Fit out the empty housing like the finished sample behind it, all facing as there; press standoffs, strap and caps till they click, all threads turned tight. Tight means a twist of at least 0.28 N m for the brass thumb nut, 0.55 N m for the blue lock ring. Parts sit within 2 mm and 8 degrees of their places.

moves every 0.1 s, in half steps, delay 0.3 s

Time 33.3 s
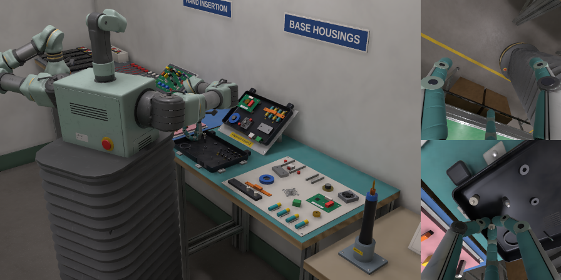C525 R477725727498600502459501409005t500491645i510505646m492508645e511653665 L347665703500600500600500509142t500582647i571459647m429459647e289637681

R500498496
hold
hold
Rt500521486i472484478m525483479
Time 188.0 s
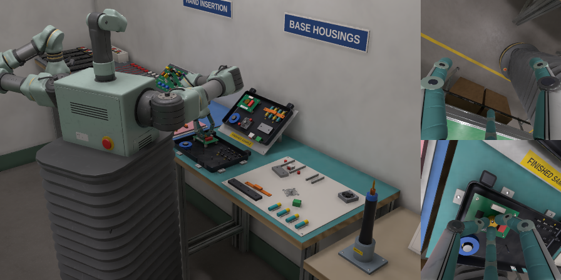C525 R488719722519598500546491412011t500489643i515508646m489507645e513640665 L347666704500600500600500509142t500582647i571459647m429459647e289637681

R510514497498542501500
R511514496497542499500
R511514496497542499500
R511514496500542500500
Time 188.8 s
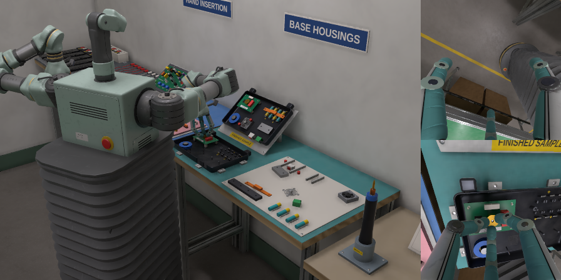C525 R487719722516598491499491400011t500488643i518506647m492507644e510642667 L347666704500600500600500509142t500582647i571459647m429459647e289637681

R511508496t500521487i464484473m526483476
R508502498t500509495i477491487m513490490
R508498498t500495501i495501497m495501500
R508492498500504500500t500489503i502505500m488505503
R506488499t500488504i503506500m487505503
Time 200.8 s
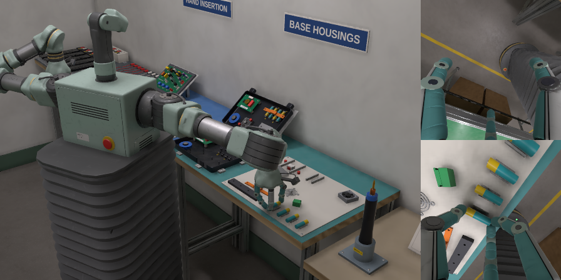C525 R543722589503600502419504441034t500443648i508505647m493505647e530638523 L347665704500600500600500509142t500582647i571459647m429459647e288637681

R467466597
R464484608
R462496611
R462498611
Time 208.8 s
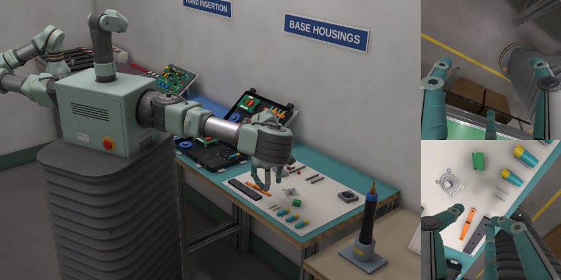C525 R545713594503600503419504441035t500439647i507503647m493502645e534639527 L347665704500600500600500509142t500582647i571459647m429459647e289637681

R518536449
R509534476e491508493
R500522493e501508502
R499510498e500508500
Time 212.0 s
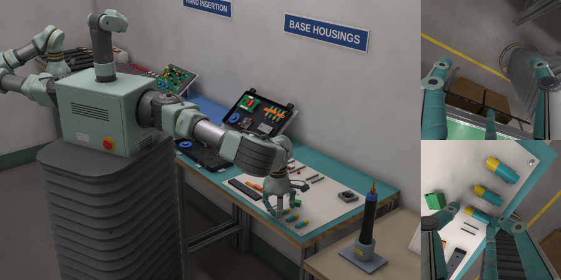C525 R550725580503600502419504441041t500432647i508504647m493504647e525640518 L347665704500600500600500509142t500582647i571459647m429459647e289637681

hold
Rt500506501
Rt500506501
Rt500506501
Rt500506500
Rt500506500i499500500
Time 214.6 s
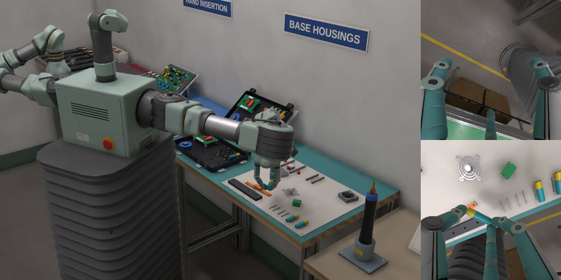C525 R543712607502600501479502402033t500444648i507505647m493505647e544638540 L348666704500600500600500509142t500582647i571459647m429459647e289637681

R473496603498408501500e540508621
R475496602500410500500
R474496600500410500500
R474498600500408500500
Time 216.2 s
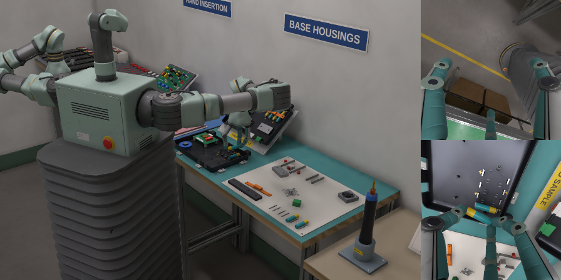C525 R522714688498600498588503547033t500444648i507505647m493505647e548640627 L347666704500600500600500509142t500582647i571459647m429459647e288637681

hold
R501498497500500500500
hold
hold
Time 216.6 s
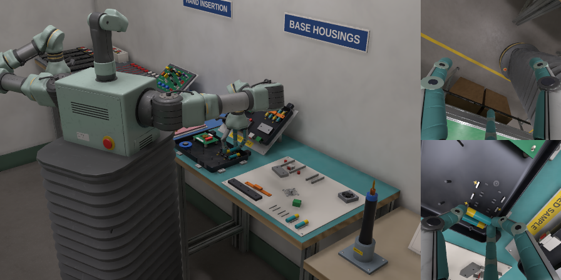C525 R521720693497600498581503558033t500444648i507505647m493505647e546642629 L347666704500600500600500509142t500582647i571459647m429459647e288637681

hold
hold
R502498496
hold
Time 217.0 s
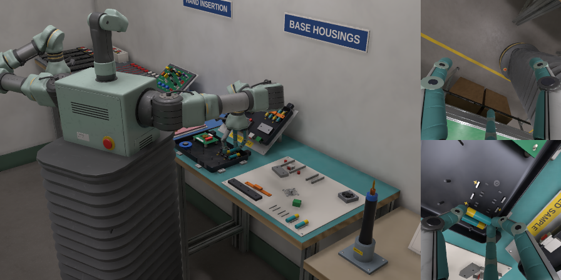C525 R521720693497600498581503558033t500444648i507505647m493505647e546642629 L347666704500600500600500509142t500582647i571459647m429459647e288637681

R502498496
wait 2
R500498496
R500500496
R498504497501498497500
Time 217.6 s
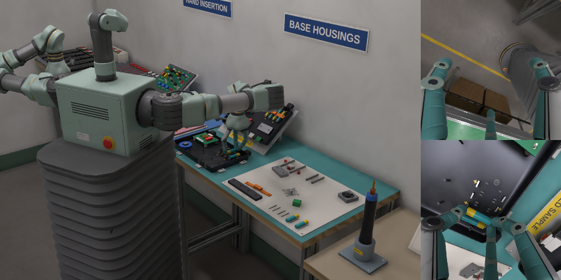C525 R521720692497600498581503558033t500444648i507505647m493505647e546642629 L347666704500600500600500509142t500582647i571459647m429459647e288637681

R498510497
R499514498
R501514497
R502508499
R503502498
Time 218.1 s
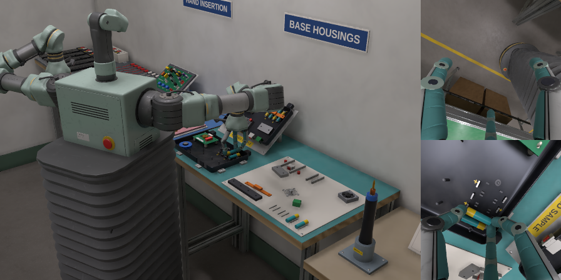C525 R521722692499600498581502559033t500444648i507505647m493505647e546643629 L347666704500600500600500509142t500582647i571459647m429459647e288637681

hold
hold
hold
Rt500495499
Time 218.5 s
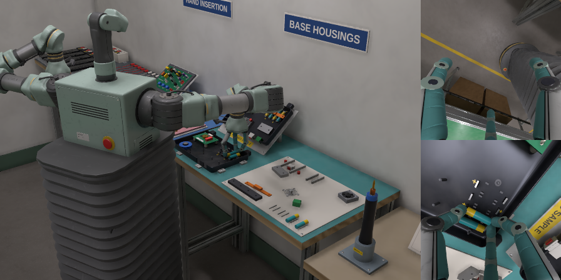C525 R521723692498600498581502559033t500444648i507505647m493505647e546644630 L347666704500600500600500509142t500582647i571459647m429459647e288637681

hold
Rt500495499
R501498497t500495499
hold
Rm502499499
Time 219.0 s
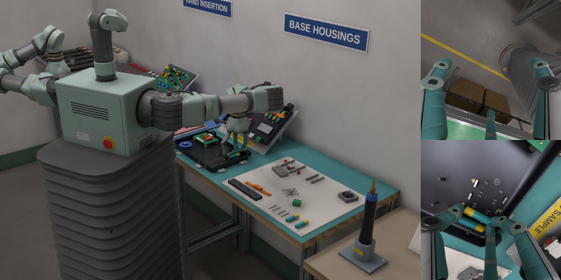C525 R522724692499600498581502559035t500439647i508503647m493503646e546644630 L347666704500600500600500509142t500582647i571459647m429459647e288637681

R499498498
hold
Ri499499499
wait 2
R501498497
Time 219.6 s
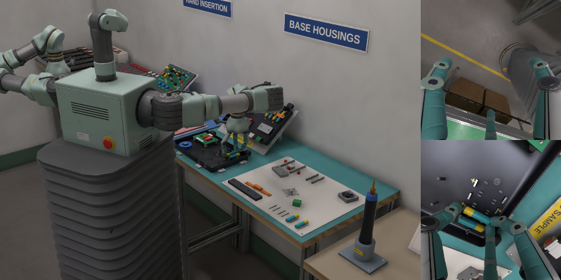C525 R522724692499600498581502559037t500435646i508503647m493503646e546644630 L347666704500600500600500509142t500582647i571459647m429459647e288637681

R502496499
R502494499
R502490499
R501482497
R501472495501502502500
R504458484500514500500
R510448466500526500500
R518456433499544498500
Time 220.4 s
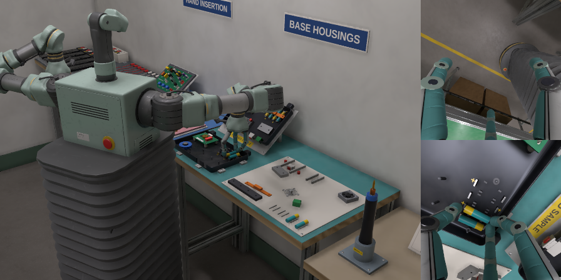C525 R522721692498600498581502559037t500435646i508502646m494502646e546643629 L347666704500600500600500509142t500582647i571459647m429459647e288637681

R527470402500558500500
R534486382500572500500
R535494376501580497500
R535498376499586498500
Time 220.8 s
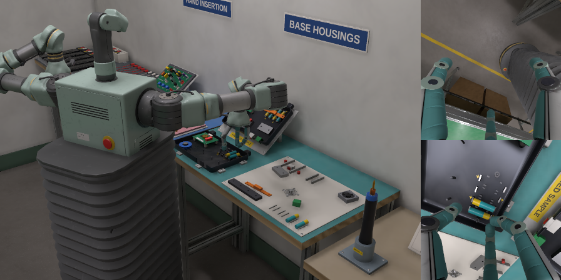C525 R524714685499600498591502542037t500435646i508502646m494502646e551639619 L347666704500600500600500509142t500582647i571459647m429459647e288637681

R534498377499588498500
R533498380500592500500
R531500381501594497500
R531498385501594497500
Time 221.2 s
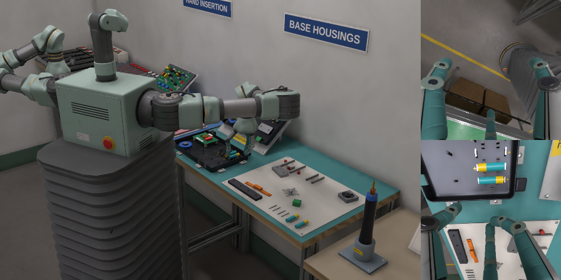C525 R531713662499600500600501491037t500435646i508502646m494502646e556640595 L347666704500600500600500509142t500582647i571459647m429459647e288637681

R531498385502594499500
R531498388502594499500
R531500388502594499500
R531498388502592499500
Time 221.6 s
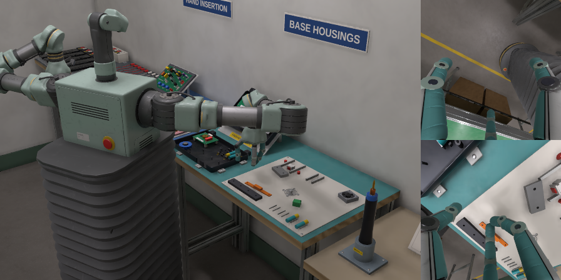C525 R537713640501600500577500436037t500435646i508502646m494502646e555641570 L347666704500600500600500509142t500582647i571459647m429459647e288637681

R531498385503592501500
R530498384503594501500e444484387
R532498383503594501500e436488389
R533498380503592501500e429494393
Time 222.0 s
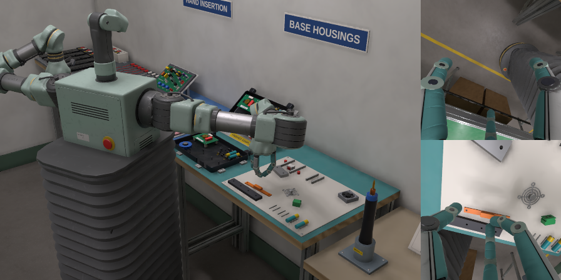C525 R543713617501600502519501402037t500435646i508502646m494502646e547639547 L347666704500600500600500509142t500582647i571459647m429459647e288637681

R534498377503588501500e420496401
R533500375502582499500e418496409
R532504378502576499500e420502422
R528516395503564501500
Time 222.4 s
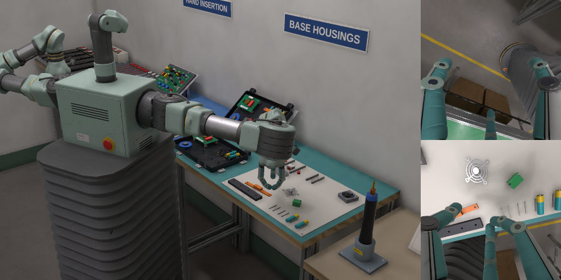C525 R549713597502600502467503406037t500435646i508502646m494502646e533637526 L347665704500600500600500509142t500582647i571459647m429459647e289637681

R522530417503552501500
R513538448500534500500
R506536475500520500500
R501522495
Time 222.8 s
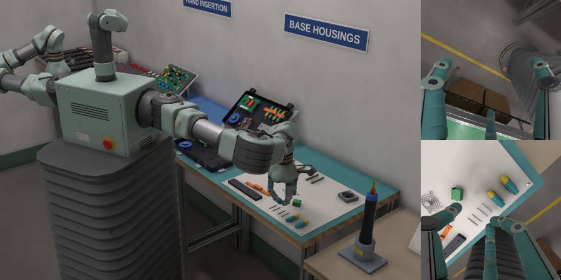C525 R555715576503600503428504431037t500435646i508502646m494502646e520638514 L347665704500600500600500509142t500582647i571459647m429459647e289637681

hold
hold
R499498498
hold
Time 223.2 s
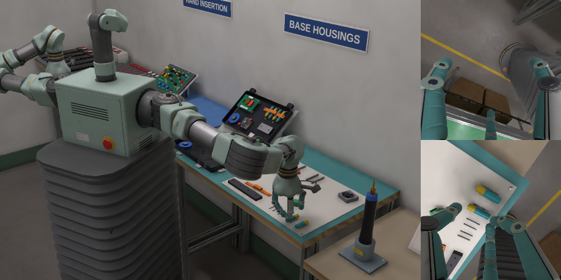C525 R556721572503600503419504441037t500435646i508502646m494502646e519639514 L347665704500600500600500509142t500582647i571459647m429459647e289637681

hold
R496498498499502498500
R495500499
R495508499
R497516499
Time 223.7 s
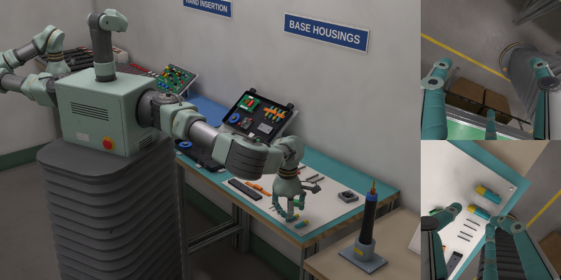C525 R556721571503600503420504441037t500435646i508502646m494502646e519639514 L347665704500600500600500509142t500582647i571459647m429459647e289637681

R499520498
R500518500
R499512498
hold
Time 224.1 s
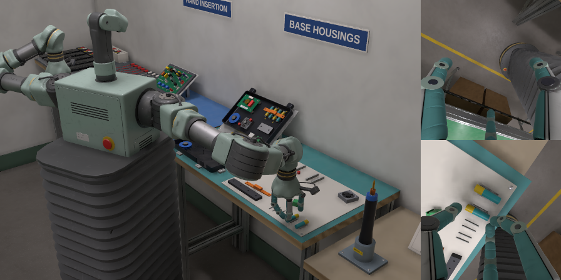C525 R556723571504600502419504441037t500435646i508502646m494502646e520640514 L347665704500600500600500509142t500582647i571459647m429459647e289637681

hold
hold
hold
hold
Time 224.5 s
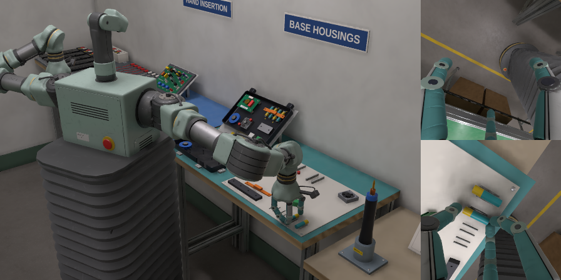C525 R556726571504600502419504441037t500435646i508502646m494502646e520640514 L347665704500600500600500509142t500582647i571459647m429459647e289637681

R498498501
hold
hold
R497498499
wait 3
Rt500506501
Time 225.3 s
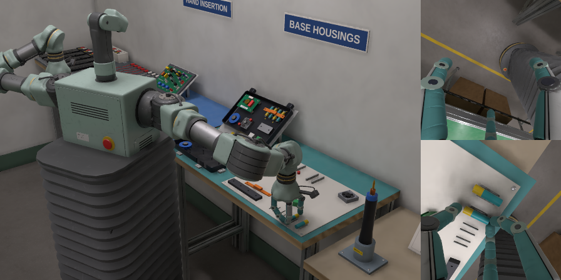C525 R555726572504600502419504441037t500435646i508502646m494502646e520640514 L347665704500600500600500509142t500582647i571459647m429459647e289637681

hold
Rt500506501
Rt500506500
Rt500506500
hold
Ri498498499
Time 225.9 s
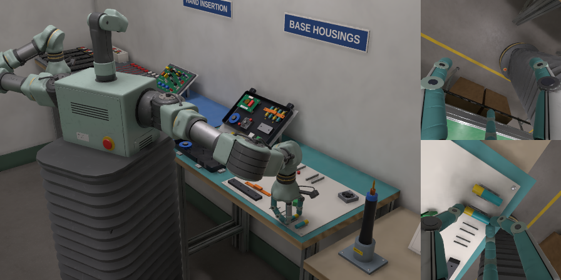C525 R555726572504600502419504441034t500441647i508503647m494503646e520640514 L347665704500600500600500509142t500582647i571459647m429459647e289637681

hold
Rt500503500
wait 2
R499486498e496502498
R497472499e491500493
R496452505
R491438517
R479440547
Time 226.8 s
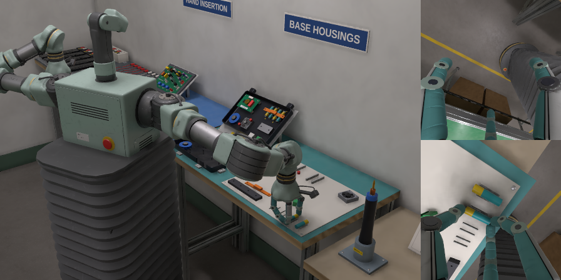C525 R555724572504600502419504441034t500441647i508503647m494503646e519640514 L347666704500600500600500509142t500582647i571459647m429459647e289637681

R466452579
R455472604e565508557
R451488613e577514573
R449496617
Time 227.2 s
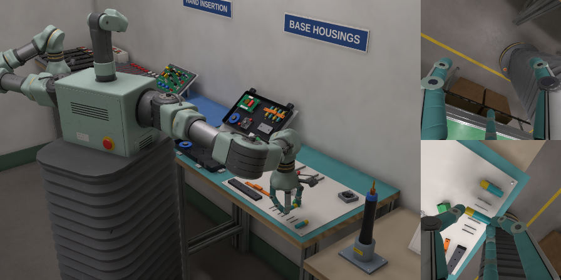C525 R552714580504600502419504441034t500441647i508503647m494503646e522638516 L347665704500600500600500509142t500582647i571459647m429459647e289637681

R449498617501500502500
R449498617
R451498616
R450496614
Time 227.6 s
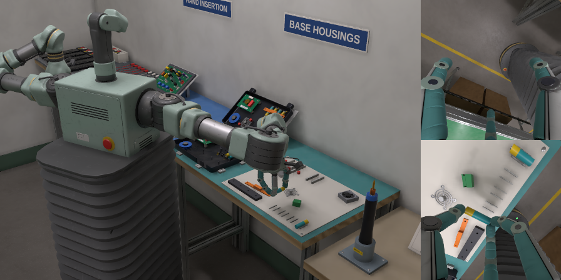C525 R543712601504600502419504441034t500441647i508503647m494503646e538639531 L347665704500600500600500509142t500582647i571459647m429459647e289637681

R450496614
R448498615
R449498617
R451498616e527494650
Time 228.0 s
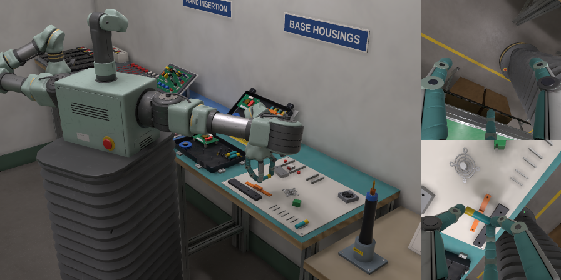C525 R535712621504600502419504441034t500441647i508503647m494503646e551639556 L347666704500600500600500509142t500582647i571459647m429459647e288637681

R451496616
R450496614
R450498614
R450498614
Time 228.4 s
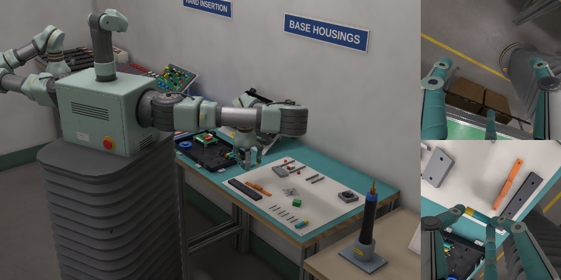C525 R526712643503600502419504441034t500441647i508503647m494503646e557639585 L347666704500600500600500509142t500582647i571459647m429459647e288637681

R450498614
R451498613
R453502612
R458516597
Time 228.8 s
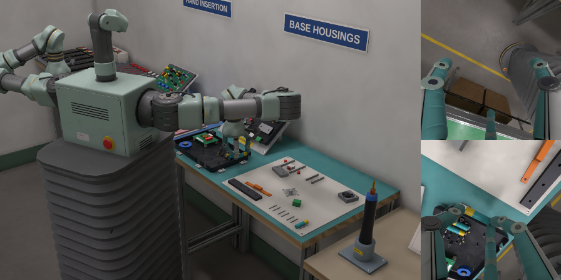C525 R516712665503600501419504441034t500441647i508503647m494503646e554640610 L347666704500600500600500509142t500582647i571459647m429459647e288637681

R466530576
R480538545503502501500
R492536519
R501524502
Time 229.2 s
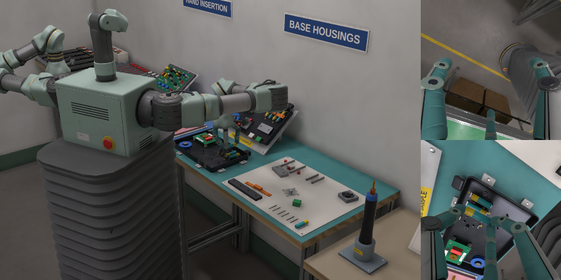C525 R507715687503600501419503441034t500441647i508503647m494503646e546643630 L347666704500600500600500509142t500582647i571459647m429459647e288637681

hold
hold
hold
hold
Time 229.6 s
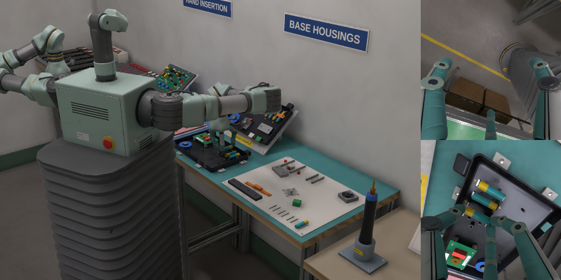C525 R506721689503600502418504442034t500441647i508503647m494503646e545646632 L347666704500600500600500509142t500582647i571459647m429459647e288637681

hold
hold
hold
hold
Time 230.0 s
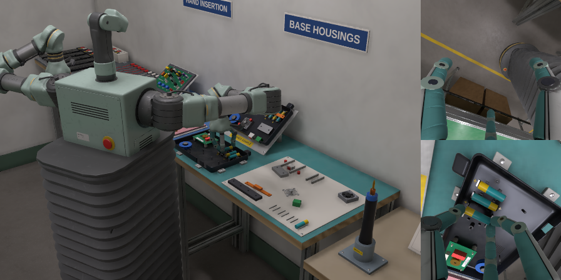C525 R506721689503600502419504442034t500441647i508503647m494503646e545646632 L347666704500600500600500509142t500582647i571459647m429459647e288637681

hold
R500500496498500501500
R500506496
R500512496
R501514497
R501512497
R500508496
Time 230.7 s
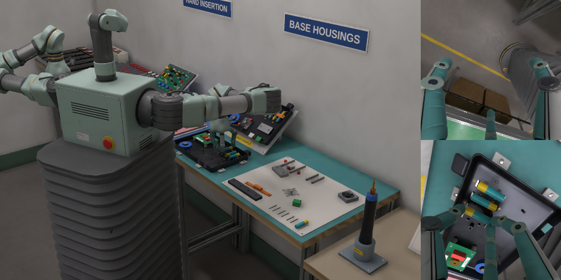C525 R506721689503600501418503442034t500441647i508503647m494503646e545647632 L347666704500600500600500509142t500582647i571459647m429459647e288637681

hold
R497500495
hold
hold
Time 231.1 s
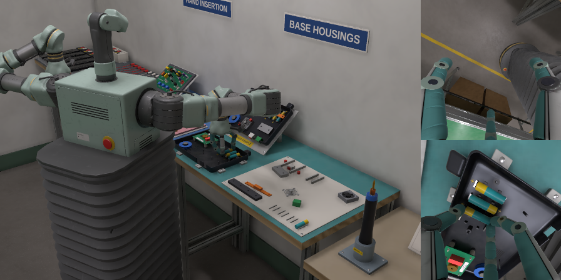C525 R506724689503600502419503442034t500441647i508503647m494503646e544648632 L347666704500600500600500509142t500582647i571459647m429459647e288637681

R501500497500500500500
hold
Rt500498500
Rt500497500
Rt500497500
R501498497t500498500
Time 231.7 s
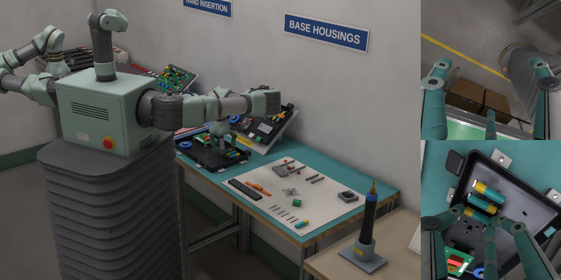C525 R506724689503600502419504442035t500439647i508502647m493503646e544648632 L347666704500600500600500509142t500582647i571459647m429459647e288637681

Rt500501500
hold
Rt500502500
Rt500502500
Rt500503500
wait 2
Rt500502501
R498496497
R498494497
R498492497
R499484498t500502500
R500472496t500501499
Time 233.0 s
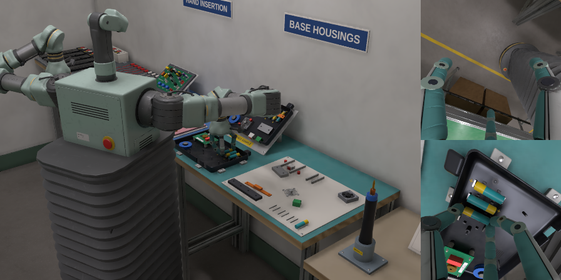C525 R506724689503600502418503442035t500438647i508502647m493502646e544648632 L347666704500600500600500509142t500582647i571459647m429459647e288637681

R505456485t500500499
R513448471
R528454441
R539468414
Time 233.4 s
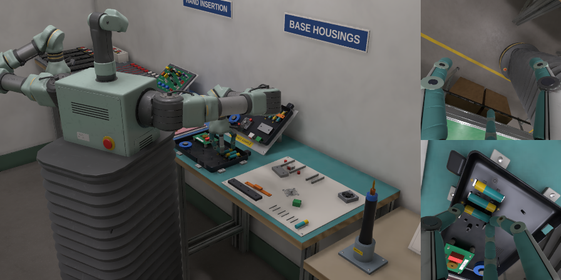C525 R505721688503600502419503442034t500440647i508502646m493502646e545646631 L347666704500600500600500509142t500582647i571459647m429459647e288637681

R549484391e542482395
R552494385e537488387
R552498385e532490378
R550500386
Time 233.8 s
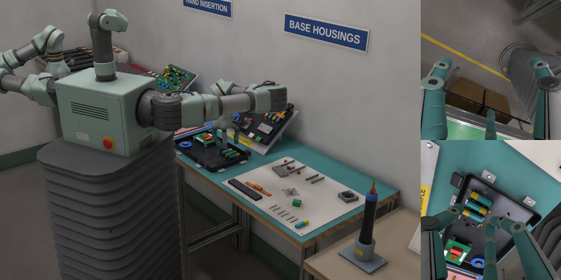C525 R512713674503600502418504442035t500439646i508502646m493502646e552641617 L347666704500600500600500509142t500582647i571459647m429459647e288637681

R550498386
R550498386
R550498386
R550498386
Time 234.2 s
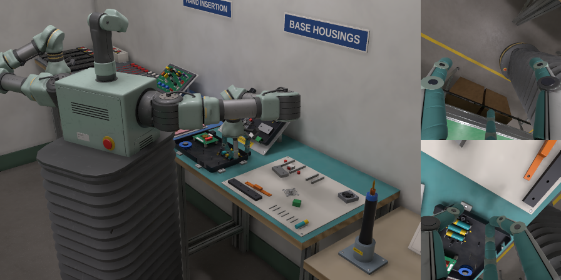C525 R520713656503600502419504442035t500439646i508502646m493502646e556640593 L347666704500600500600500509142t500582647i571459647m429459647e288637681

R550498386500498500500
R550498386
R550498386
R550498386
